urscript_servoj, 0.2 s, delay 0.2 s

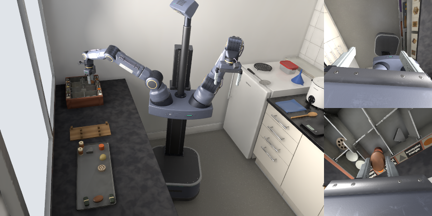R joints 103 42 -30 57 33 70 -28, -180 -717 143, 0 0 -100, -97 23 0, 36. L joints -19 15 3 60 -21 111 15, 427 207 517, 0 0 -100, 0 -100 0, 110. Torso joints 563. Base. Camera 1803 -157 1248, -83 1 -56, -2 100 5
servoj([1.7929, 0.7319, -0.5308, 0.9965, 0.5733, 1.2240, -0.4808]) # right
rq_move(172) # right
servoj([-0.3247, 0.2704, 0.0528, 1.0488, -0.3616, 1.9350, 0.2658]) # left
rq_move(0) # left
set_torso([0.563])
set_base([0.000, 0.000, 0.0000])

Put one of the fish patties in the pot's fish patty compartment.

servoj([1.9741, 0.8867, -0.4922, 0.6866, 0.6060, 1.3565, -0.5563]) # right
rq_move(175) # right
servoj([-0.3241, 0.2698, 0.0524, 1.0498, -0.3623, 1.9337, 0.2648]) # left
set_base([0.000, 0.000, -0.0001])
